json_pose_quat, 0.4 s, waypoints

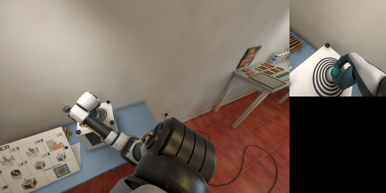R 517 -347 240, 2 -1 -100, 79 -61 2, 25, tips 12 25 124, 24 65 125, 7 65 124, -10 43 56, -22 42 51. Base. Head -64 42. Camera 24 -76 796, 33 -67 -67, -90 -44 0
{"arm": {"position": [0.517, -0.347, 0.240], "rotation": [0.007, 0.898, 0.440, 0.006], "gripper": 0.025, "thumb": [0.012, 0.025, 0.124], "index": [0.024, 0.065, 0.125], "middle": [0.007, 0.065, 0.124], "ring": [-0.010, 0.043, 0.056], "little": [-0.022, 0.042, 0.051]}, "base": [0.000, 0.000, 0.000], "head": [-1.115, 0.734]}

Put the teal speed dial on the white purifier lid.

{"arm": {"position": [0.520, -0.348, 0.238], "rotation": [0.007, 0.898, 0.440, 0.008], "gripper": 0.010, "thumb": [0.019, 0.064, 0.108], "index": [0.021, 0.048, 0.119], "middle": [0.005, 0.045, 0.115], "little": [-0.021, 0.042, 0.051]}, "head": [-1.113, 0.733]}
